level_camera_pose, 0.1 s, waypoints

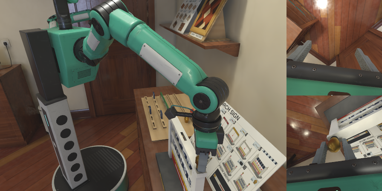R 143 410 395, 0 100 0, 19 0 98, 38. L -377 271 1684, 0 100 0, -67 0 74, 110. Base. Camera 705, -2 44 90, 100 5 0
R536602349500600500519500598038 L406568671500600500433500574110 B500500500

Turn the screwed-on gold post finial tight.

R536603349500600500500500600039
